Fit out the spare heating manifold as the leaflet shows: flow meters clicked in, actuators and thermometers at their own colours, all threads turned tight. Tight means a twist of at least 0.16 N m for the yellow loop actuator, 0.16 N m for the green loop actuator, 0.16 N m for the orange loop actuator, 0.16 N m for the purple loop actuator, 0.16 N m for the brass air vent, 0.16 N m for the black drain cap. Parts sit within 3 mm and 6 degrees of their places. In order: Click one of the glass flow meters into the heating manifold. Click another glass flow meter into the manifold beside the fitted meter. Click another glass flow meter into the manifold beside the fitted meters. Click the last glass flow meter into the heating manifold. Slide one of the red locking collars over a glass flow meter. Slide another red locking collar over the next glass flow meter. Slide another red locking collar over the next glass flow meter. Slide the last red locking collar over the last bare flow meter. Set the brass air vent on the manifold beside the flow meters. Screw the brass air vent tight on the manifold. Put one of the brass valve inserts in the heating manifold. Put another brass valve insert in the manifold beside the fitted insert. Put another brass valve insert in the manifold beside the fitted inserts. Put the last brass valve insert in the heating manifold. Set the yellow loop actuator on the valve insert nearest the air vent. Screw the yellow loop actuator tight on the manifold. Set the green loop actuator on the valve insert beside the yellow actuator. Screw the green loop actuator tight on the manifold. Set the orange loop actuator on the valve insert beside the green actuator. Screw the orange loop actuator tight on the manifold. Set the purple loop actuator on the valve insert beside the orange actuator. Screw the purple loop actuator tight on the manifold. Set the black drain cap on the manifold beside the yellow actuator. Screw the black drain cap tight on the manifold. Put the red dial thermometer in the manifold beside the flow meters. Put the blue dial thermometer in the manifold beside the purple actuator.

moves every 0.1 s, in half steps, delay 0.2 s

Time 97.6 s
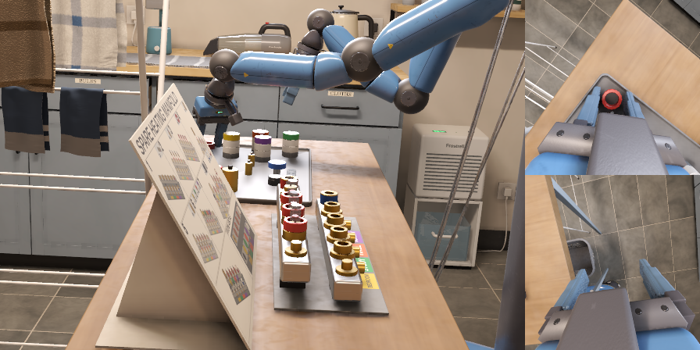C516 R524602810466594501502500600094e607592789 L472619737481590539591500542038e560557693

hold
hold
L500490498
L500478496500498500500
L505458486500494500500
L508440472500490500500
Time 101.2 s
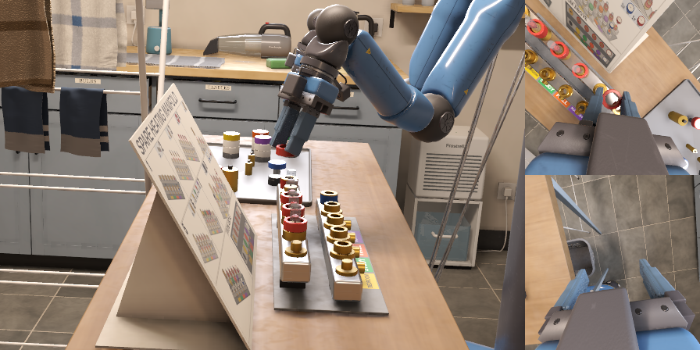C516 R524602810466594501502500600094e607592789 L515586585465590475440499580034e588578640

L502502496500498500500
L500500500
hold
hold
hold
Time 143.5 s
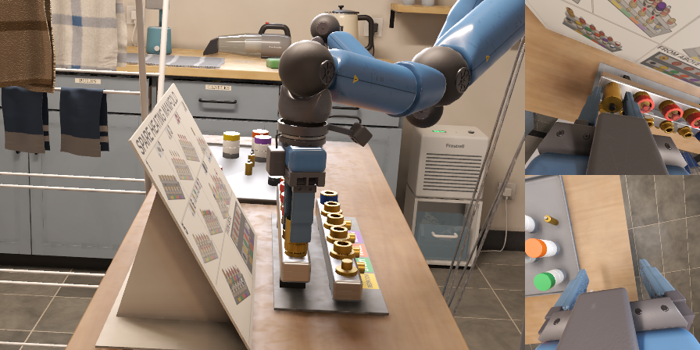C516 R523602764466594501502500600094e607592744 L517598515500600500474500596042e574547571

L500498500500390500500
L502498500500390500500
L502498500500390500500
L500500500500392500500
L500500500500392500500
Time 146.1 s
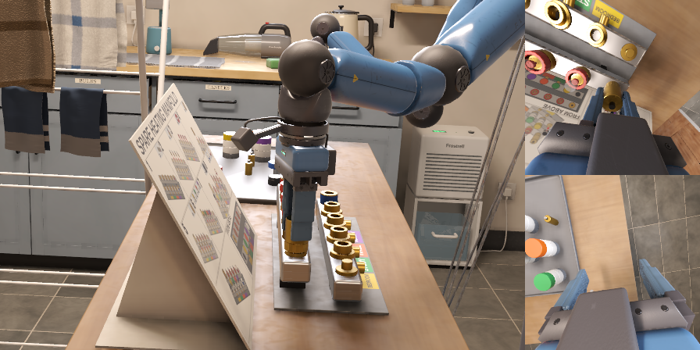C516 R523602764466594501502500600094e607592744 L517598516500600500517500402033e574547571

L500500500500610500500
L500500500500610500500
L500500498500610500500
L500500498500610500500
L500500498500608500500
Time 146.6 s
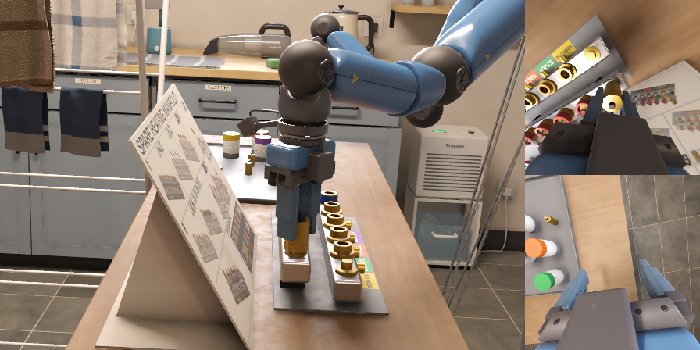C516 R523602764466594501502500600094e607592744 L518598516500600500425500434033e574547572

L500500498500608500500
L500500498500610500500
L498500498500610500500
L498500498500610500500
L498500498500610500500
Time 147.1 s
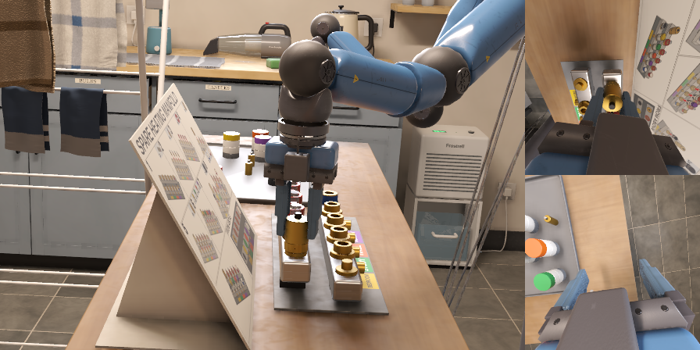C516 R523602764466594501502500600094e607592744 L518598516500600500405500532033e574548572

L498498498500608500500
L498498498500608500500
L498498500500610500500
L498498500500610498500
L498498500500610498500
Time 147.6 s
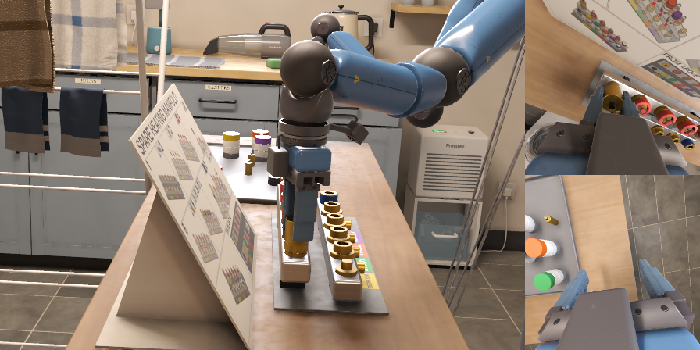C516 R523602764466594501502500600094e607592744 L518598516499600500479500598033e574548572

L498498500500610500500
L498498500500610500500
L498498500500610500500
L498498500500610500500
L498498500500602500500
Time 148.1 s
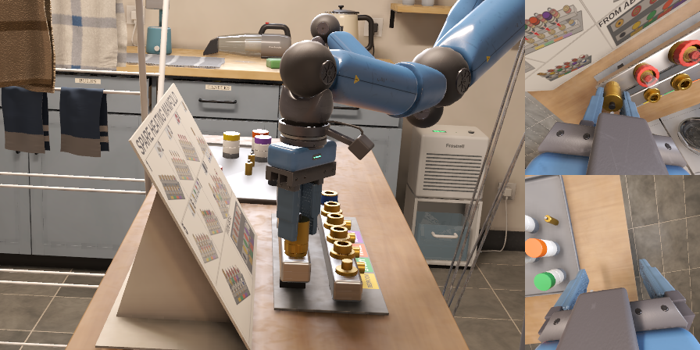C516 R523602764466594501502500600094e607592744 L518598515499600500574500567033e574548571

L498498502500564500500
L498498500500526500500
hold
hold
L498498500500504500512
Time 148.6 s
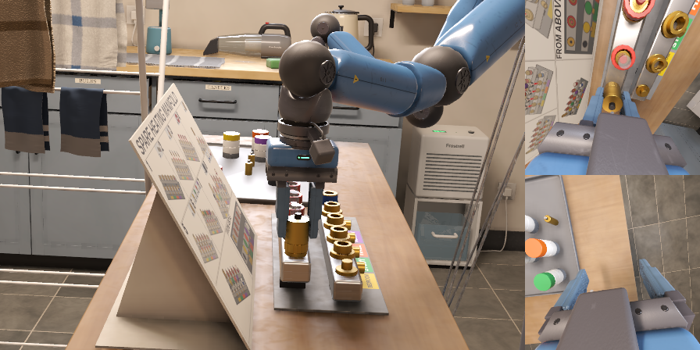C516 R523602764466594501502500600094e607592744 L518598516500600500600500505033e574547571

hold
hold
hold
hold
L502500500
hold
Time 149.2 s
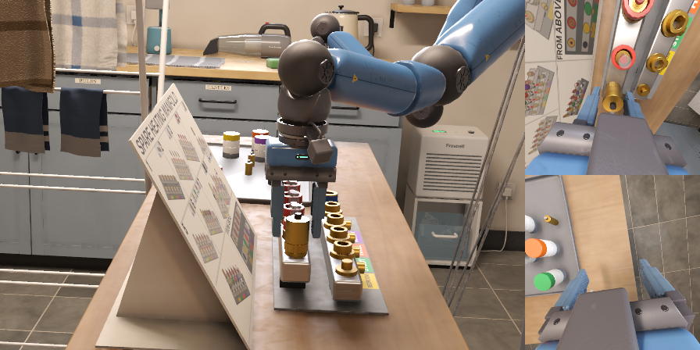C516 R523602764466594501502500600094e607591744 L517598516500600500600500504044e574547571

hold
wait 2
L500490500
L500476502498500502500
L497458514493496508500
L494448530491494511489
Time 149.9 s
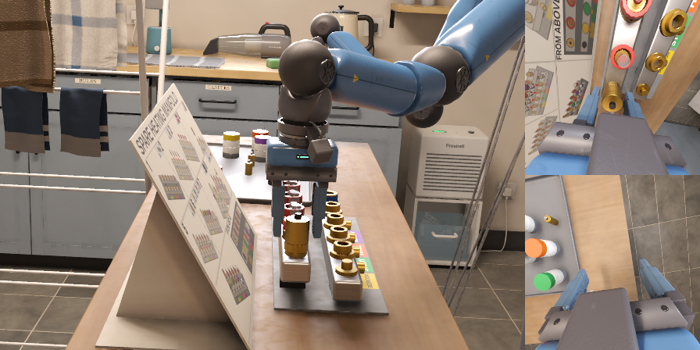C516 R523602764466594501502500600094e607592744 L517597516500600500600500503044e574547571

L489460547487490519500
L486480563484486525500
L486494583490484527500
L485496597496482526500
L485500607505480520500
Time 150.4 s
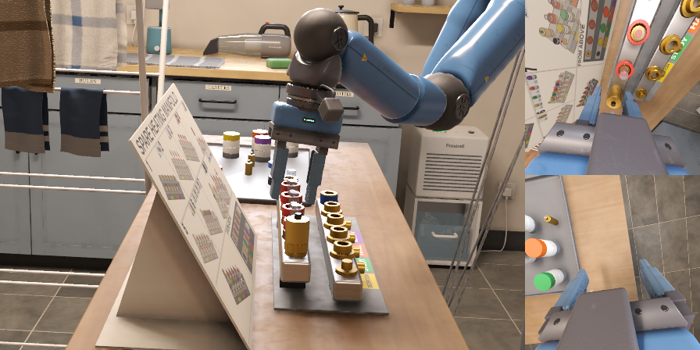C516 R523602764466594501502500600094e607592744 L515587525485598489598516510034e578561580

L484502611511480519500
L484500613513480517500
L486500613515480513500
L486500615519482511500
L486500615521482509500
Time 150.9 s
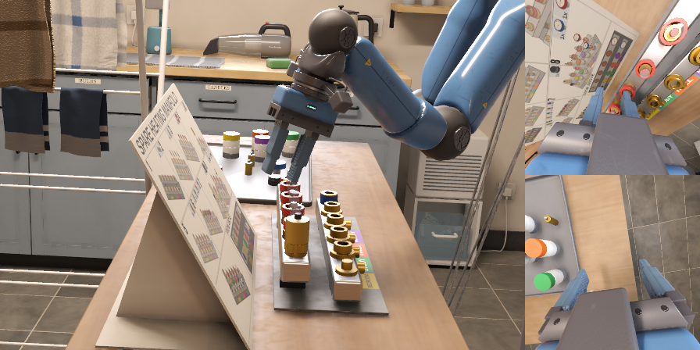C516 R523602764466594501502500600094e607592744 L511586554468594488590534528033e585577597

L486500613521482509500
L486502613521482509500
L486504615522482507500
L486506613522482505500
L488512611522482503500
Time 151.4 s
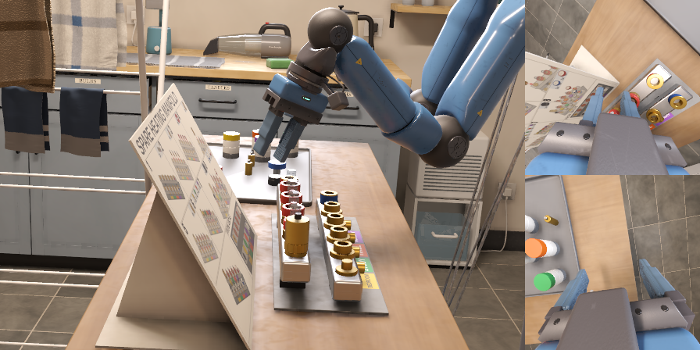C516 R523602764466594501502500600094e607592744 L507586585460592499579535550033e588583610

L488518611522482501500
L488524611520482497500
L491528610519482493500
L491532608519482489500
L493536606517482487500
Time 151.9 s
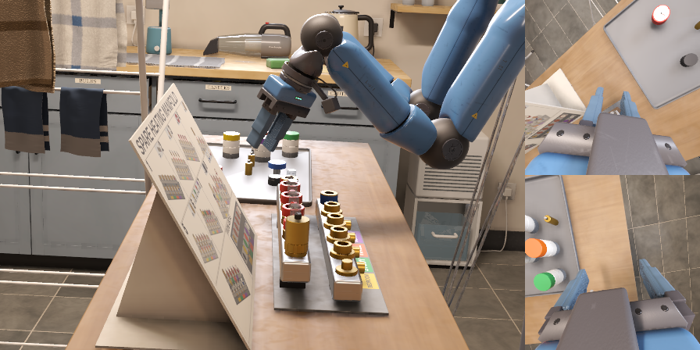C516 R523602764466594501502500600094e607592744 L504591616458590509568525569033e591586622

L493536606513480485500
L493536606509480481500
L493534606505478480500
L495532604503478484500
L493526604503480490500
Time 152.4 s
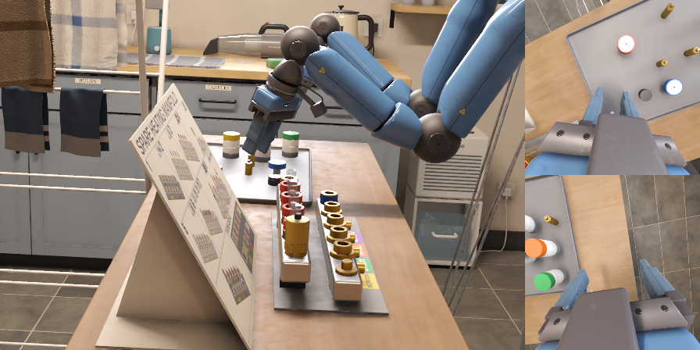C516 R523602764466594501502500600094e607592744 L501600646468594514556507583033e589585632

L491520600502480494500
L492514582502482498500
L494510564502486500500
L497506538
L497500518500496502500
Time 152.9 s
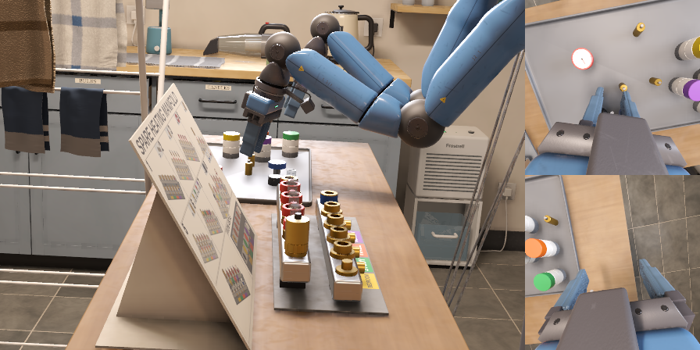C516 R523602765466594501502500600094e607592744 L499607673475596510538500592033e584581644

hold
hold
hold
hold
hold
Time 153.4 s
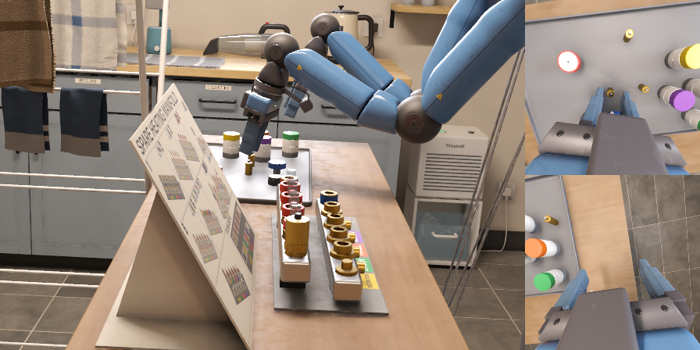C516 R523602764466594501502500600094e607592744 L499608679474596509534501594033e584580647

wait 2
L498502500
L496506500
L496514500
L498522500
L500528498
L500526498
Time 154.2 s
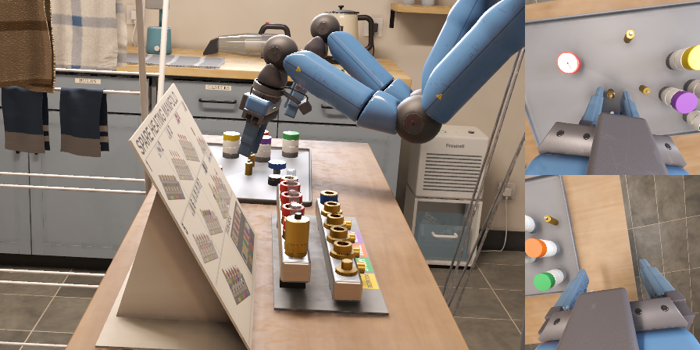C516 R523602764466594501502500600094e607592744 L498610679474596509534500594033e584580646

L502516500
L502508500
hold
L500500500
L500500500500500500466
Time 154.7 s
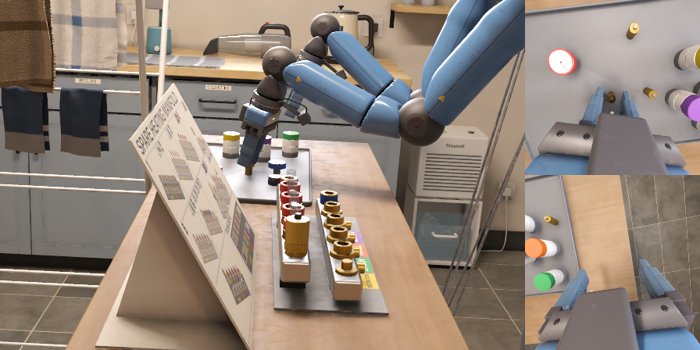C516 R523602764466594501502500600094e607592744 L498615678474596509534500594033e585581646

hold
hold
hold
hold
hold
hold
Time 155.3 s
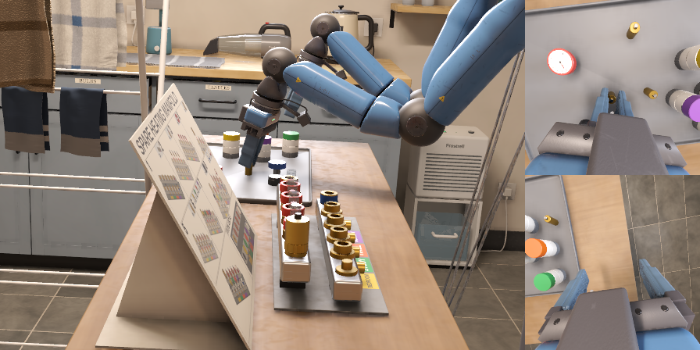C516 R523602764466594501502500600094e607592744 L498616678474596509534500594015e585581646

hold
L500490496
L503478490500498500500
L506460474502494500500
L509448455500490500500
L513456433500486500500
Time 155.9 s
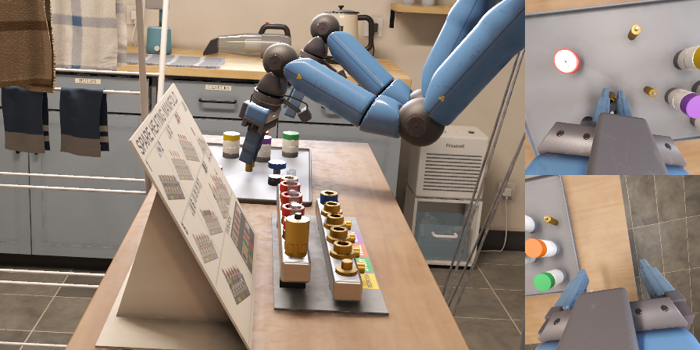C516 R523602764466594501502500600094e607592744 L498612677474596509533500594014e585581646

L518472415500484498500
L519488403500482498500
L519498401500480500500
L519508403498480500500
L518512409498482500500
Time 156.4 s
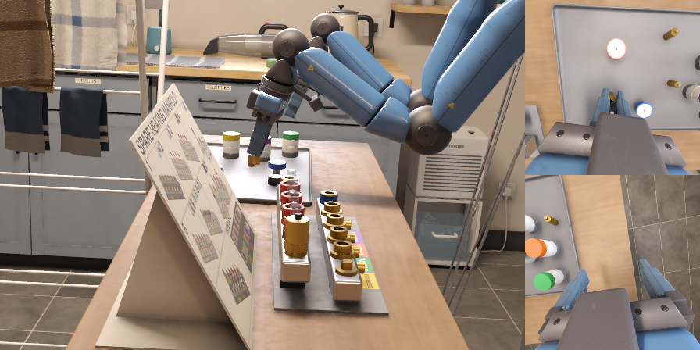C516 R523602764466594501502500600094e607592744 L502604655473596506519499598014e587584638

L517514427500486500500
L512514447500490500500
L506510468498492500500
L503504484
hold
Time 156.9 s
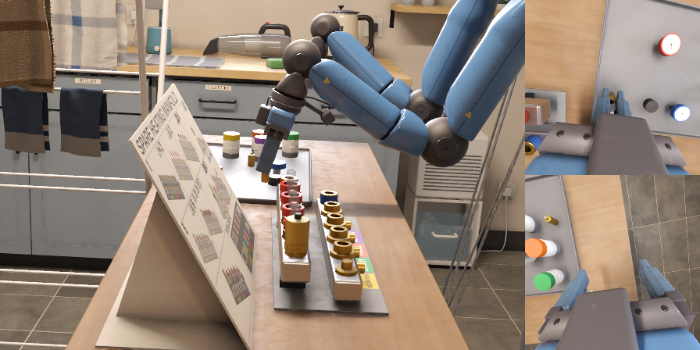C516 R523602764466594501502500600094e607592744 L507608635472596502506500600014e593587630

hold
hold
L500500500 B500497500
B500487500
B500473500
B500461500
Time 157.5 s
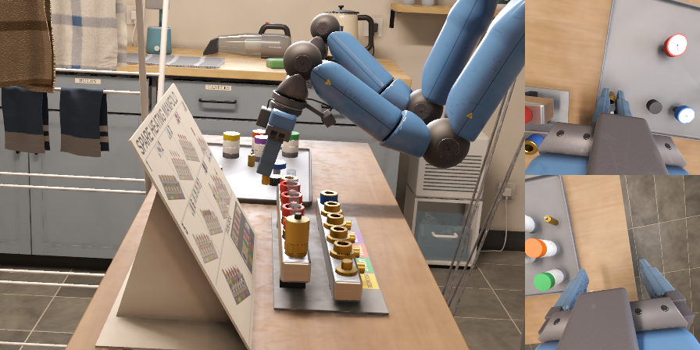C516 R523602765466594501502500600094e607592745 L507608634472596501505500600014e594588630

B500454500
B499453499
B499458499
B500468500
B500481501
